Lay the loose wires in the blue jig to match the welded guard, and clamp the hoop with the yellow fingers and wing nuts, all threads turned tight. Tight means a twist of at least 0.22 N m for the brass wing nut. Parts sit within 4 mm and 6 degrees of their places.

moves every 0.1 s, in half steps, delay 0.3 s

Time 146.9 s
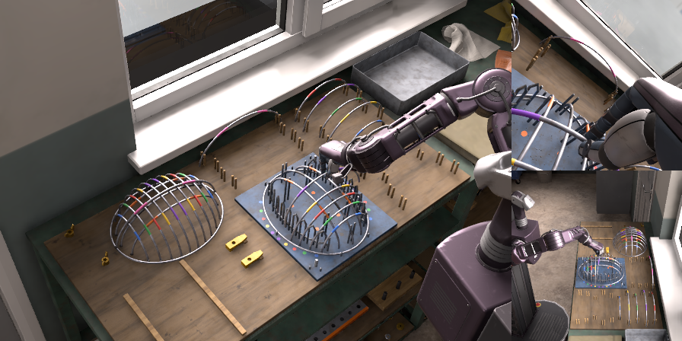C547 R551778505490599513444484581000t513532605i514545606m505537556r492535550l482535545e629710497

hold
hold
R495496493502500501500
R490496490503498503500
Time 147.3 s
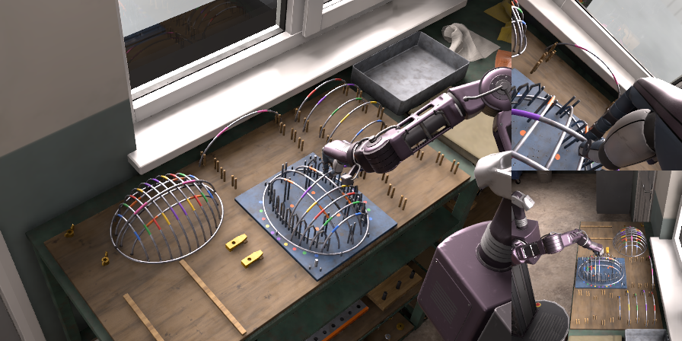C547 R552778505489598514441482578000t513532605i514545606m505537556r492535550l482535545e631710498

R490506490
R495522496
R498530499
R501530498
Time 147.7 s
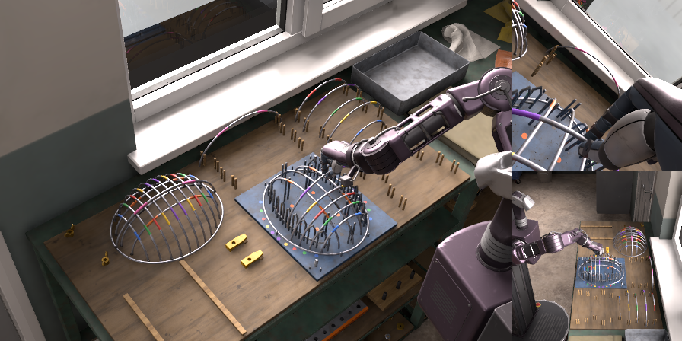C547 R551778504487598515440480578000t513532605i514545606m505537556r492535550l482535545e629710497

R503524500
R507518504
R507514504e507518511
R504512501e504526514
